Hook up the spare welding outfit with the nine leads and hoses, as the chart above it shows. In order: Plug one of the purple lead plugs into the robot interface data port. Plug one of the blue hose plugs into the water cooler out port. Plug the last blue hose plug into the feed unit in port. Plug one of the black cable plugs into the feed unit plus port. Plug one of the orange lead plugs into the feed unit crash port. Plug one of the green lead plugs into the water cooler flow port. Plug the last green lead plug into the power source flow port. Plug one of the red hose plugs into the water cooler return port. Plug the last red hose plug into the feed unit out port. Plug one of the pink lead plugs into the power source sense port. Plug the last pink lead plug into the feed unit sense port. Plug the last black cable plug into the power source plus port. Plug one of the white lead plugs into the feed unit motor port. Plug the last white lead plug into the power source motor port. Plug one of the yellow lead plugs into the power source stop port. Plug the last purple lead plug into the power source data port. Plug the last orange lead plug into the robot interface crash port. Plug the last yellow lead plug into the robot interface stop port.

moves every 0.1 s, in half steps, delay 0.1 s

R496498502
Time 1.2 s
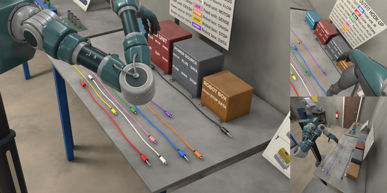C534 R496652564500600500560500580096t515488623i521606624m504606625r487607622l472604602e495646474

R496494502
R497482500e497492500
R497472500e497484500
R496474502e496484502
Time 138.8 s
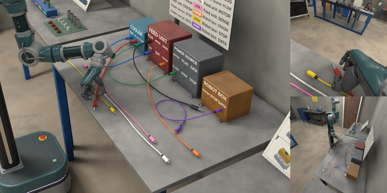C534 R449737588526591468421501439021t517522606i517572607m506544574r490540566l479539560e375704630

R494512498e495500490
R492526498503498499500
R493534496
R496534501
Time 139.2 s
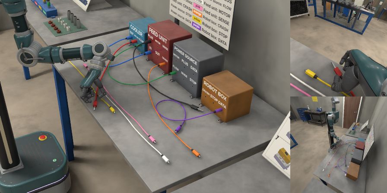C534 R448742587527591469421502439022t517522606i517572608m506544574r490540566l479539560e373704629

R497524501
R497516501
R498508499
hold
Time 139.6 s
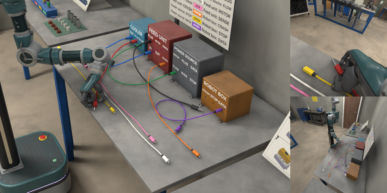C534 R448746588527591469421502439022t517522606i517572608m506544574r490540566l479539560e373704629

hold
R497498501
Rt500503500i500497500
Rt501505500i501495500
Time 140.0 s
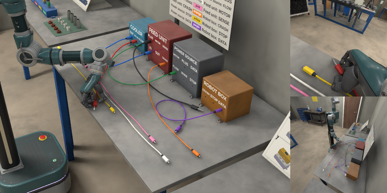C534 R448746587527591469421502439022t517522606i517572608m506544574r490540566l479539560e373704629

Ri501495500
Rt500503500i500495500
Ri500495500
Rt500501500i501495500
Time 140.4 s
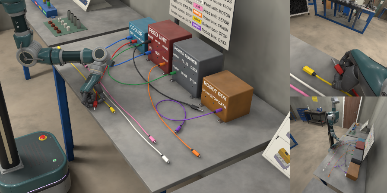C534 R448746587527591469421502439013t517527606i517566608m506544574r490540566l479539560e373704629

Rt500502500i500497500
Rt500503499i501496498
Rt501512495i502488493m500500498r500501498l500501498
Rt502520490i504480487m500500497r500500497l501500497
